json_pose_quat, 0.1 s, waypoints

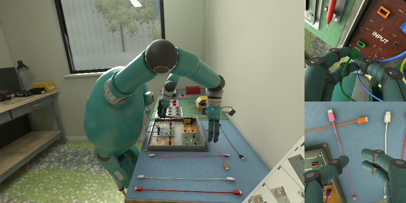R 461 -269 128, -4 -6 -100, -11 -99 7, 21, tips 0 -19 146, 12 18 147, -12 18 146. L 207 142 75, -33 25 -91, 38 -85 -37, 0, tips 0 7 143, 12 -15 148, -12 4 141. Base. Camera 305 -937 501, -13 95 -28, 99 11 -8
{"right": {"position": [0.461, -0.269, 0.128], "rotation": [0.033, 0.998, -0.058, -0.018], "gripper": 0.021, "thumb": [0.000, -0.019, 0.146], "index": [0.012, 0.018, 0.147], "middle": [-0.012, 0.018, 0.146]}, "left": {"position": [0.207, 0.142, 0.075], "rotation": [0.163, -0.952, -0.223, 0.135], "gripper": 0.000, "thumb": [0.000, 0.007, 0.143], "index": [0.012, -0.015, 0.148], "middle": [-0.012, 0.004, 0.141]}, "base": [0.000, 0.000, 0.000]}

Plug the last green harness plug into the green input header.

{"right": {"position": [0.477, -0.301, 0.120], "rotation": [0.043, 0.997, -0.065, -0.022], "gripper": 0.020, "thumb": [0.000, -0.020, 0.145], "middle": [-0.012, 0.018, 0.147]}, "left": {"position": [0.204, 0.142, 0.071], "rotation": [0.162, -0.952, -0.222, 0.136], "thumb": [0.000, -0.020, 0.125], "index": [0.012, 0.017, 0.132], "middle": [-0.012, 0.016, 0.133]}}
